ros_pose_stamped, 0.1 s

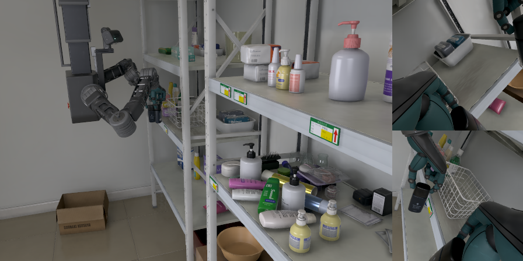R 387 -228 209, 0 4 -100, 71 70 3, 23, tips 15 20 124, 15 73 125, 6 44 66, -10 42 59. L 392 -31 164, 2 -3 -100, -95 32 -3, 23, tips 15 -20 125, 15 -72 126, 6 -45 66, -10 -42 59. Base. Camera -87 -2114 637, 34 90 -29, 93 -36 -2
right_pose: {position: {x: 0.3867, y: -0.2285, z: 0.2089}, orientation: {x: -0.387, y: -0.922, z: -0.017, w: 0.007}}
right_gripper: {position: 0.0232}
right_thumb: {thumb_x: 0.0147, thumb_y: 0.0202, thumb_z: 0.1244}
right_index: {index_x: 0.0147, index_y: 0.0726, index_z: 0.1254}
right_middle: {middle_x: 0.0063, middle_y: 0.0442, middle_z: 0.0659}
right_ring: {ring_x: -0.0102, ring_y: 0.0423, ring_z: 0.0586}
left_pose: {position: {x: 0.3922, y: -0.0307, z: 0.1637}, orientation: {x: -0.582, y: 0.813, z: -0.019, w: 0.000}}
left_gripper: {position: 0.0235}
left_thumb: {thumb_x: 0.0155, thumb_y: -0.0200, thumb_z: 0.1249}
left_index: {index_x: 0.0152, index_y: -0.0722, index_z: 0.1256}
left_middle: {middle_x: 0.0062, middle_y: -0.0447, middle_z: 0.0660}
left_ring: {ring_x: -0.0098, ring_y: -0.0422, ring_z: 0.0587}
base: {forward: 0.0000, left: 0.0000, turn_left: 0.000}

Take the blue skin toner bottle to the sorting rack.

right_pose: {position: {x: 0.3870, y: -0.2292, z: 0.2096}, orientation: {x: -0.387, y: -0.922, z: -0.018, w: 0.007}}
right_gripper: {position: 0.0085}
right_thumb: {thumb_x: 0.0149, thumb_y: 0.0270, thumb_z: 0.1235}
right_index: {index_x: 0.0156, index_y: 0.0657, index_z: 0.1242}
right_middle: {middle_x: 0.0063, middle_y: 0.0439, middle_z: 0.0652}
right_ring: {ring_x: -0.0102, ring_y: 0.0423, ring_z: 0.0587}
left_pose: {position: {x: 0.3923, y: -0.0312, z: 0.1641}, orientation: {x: -0.582, y: 0.813, z: -0.019, w: 0.000}}
left_gripper: {position: 0.0084}
left_thumb: {thumb_x: 0.0157, thumb_y: -0.0260, thumb_z: 0.1240}
left_index: {index_x: 0.0158, index_y: -0.0658, index_z: 0.1245}
left_middle: {middle_x: 0.0063, middle_y: -0.0447, middle_z: 0.0652}
left_ring: {ring_x: -0.0098, ring_y: -0.0422, ring_z: 0.0588}
base: {forward: 0.0015, left: 0.0270, turn_left: 0.002}
